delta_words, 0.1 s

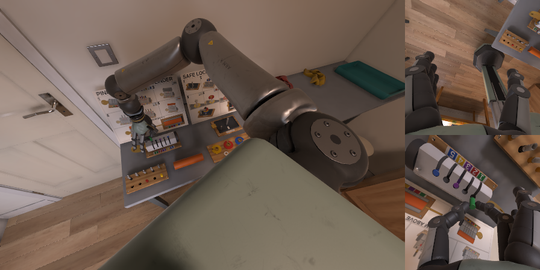R -270 579 380, -1 100 0, -47 0 -88, 7, tips 0 -13 144, 23 77 145, 0 11 146, -23 83 143. L -504 260 16, 0 100 0, 75 0 66, 126, tips 0 76 145, 23 -74 147, 0 -74 147, -23 -74 147. Base. Head -41 56. Camera 690, 0 83 56, 100 0 0

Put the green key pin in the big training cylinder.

R down 3 close 7t500509496i500500500m500487494r500498501 L right 0 tipaway 0
